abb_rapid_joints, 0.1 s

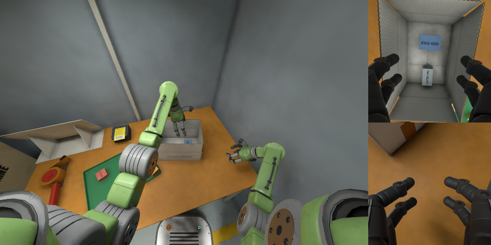R joints 34 -30 73 56 70 -111 49, 483 -302 115, 40 41 -82, 71 -71 0, 45, tips 19 -30 146, 18 31 147, -18 31 147, -18 -30 147. L joints -15 16 75 19 63 -135 72, 579 13 263, 0 -21 -98, -100 -4 1, 95, tips 18 56 147, 18 -56 147, -18 -55 147, -18 55 147. Torso joints 754. Base. Head 0 48. Camera 112 -3 819, 67 0 -74, 0 -100 0
T_ROB_R: MoveAbsJ [34.5,-30.2,72.6,55.7,70.4,-110.6,49.2], vmax, fine, tool0;
T_ROB_R: g_MoveTo 45.0;
T_ROB_R: Set_thumb [18.8,-30.4,146.4];
T_ROB_R: Set_index [18.4,30.6,146.5];
T_ROB_R: Set_middle [-18.4,30.9,146.9];
T_ROB_R: Set_ring [-18.4,-30.2,146.5];
T_ROB_L: MoveAbsJ [-14.7,15.9,75.4,18.9,62.6,-135.2,71.6], vmax, fine, tool0;
T_ROB_L: g_MoveTo 95.4;
T_ROB_L: Set_thumb [18.2,55.8,146.8];
T_ROB_L: Set_index [18.4,-55.5,147.1];
T_ROB_L: Set_middle [-18.4,-55.4,147.1];
T_ROB_L: Set_ring [-18.4,55.5,146.7];
Set_torso [753.7];
Set_base [0.0,0.0,0.0];
Set_head [-0.1,48.0];

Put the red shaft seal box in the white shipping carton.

T_ROB_R: Set_index [18.4,31.1,146.4];
T_ROB_R: Set_middle [-18.4,31.0,146.9];
T_ROB_R: Set_ring [-18.4,-30.9,146.7];
T_ROB_L: MoveAbsJ [-8.3,12.4,80.7,17.5,64.6,-139.6,69.3], vmax, fine, tool0;
T_ROB_L: g_MoveTo 95.8;
T_ROB_L: Set_thumb [18.2,56.2,146.8];
T_ROB_L: Set_index [18.4,-56.4,146.9];
T_ROB_L: Set_middle [-18.4,-55.8,147.1];
T_ROB_L: Set_ring [-18.4,55.7,146.7];
Set_base [0.1,0.1,0.0];
